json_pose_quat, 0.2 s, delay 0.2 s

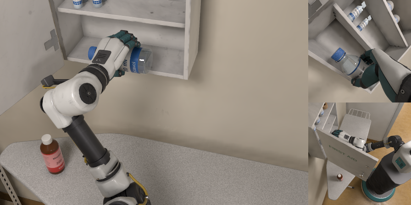R 442 -464 1313, 40 -65 -65, 48 -45 75, 58, tips 16 10 124, 22 84 125, 3 84 125, -12 83 122, -28 81 109. Camera -270 -189 1860, 65 -33 -68, -47 -88 -3
{"arm": {"position": [0.442, -0.464, 1.313], "rotation": [0.412, 0.849, 0.322, 0.080], "gripper": 0.058, "thumb": [0.016, 0.010, 0.124], "index": [0.022, 0.084, 0.125], "middle": [0.003, 0.084, 0.125], "ring": [-0.012, 0.083, 0.122], "little": [-0.028, 0.081, 0.109]}}

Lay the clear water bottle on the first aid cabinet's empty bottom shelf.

{"arm": {"position": [0.486, -0.507, 1.307], "rotation": [0.348, 0.873, 0.338, 0.053], "gripper": 0.044, "thumb": [0.017, 0.039, 0.119], "index": [0.021, 0.068, 0.124], "middle": [0.004, 0.076, 0.124], "ring": [-0.012, 0.079, 0.121], "little": [-0.027, 0.081, 0.109]}}
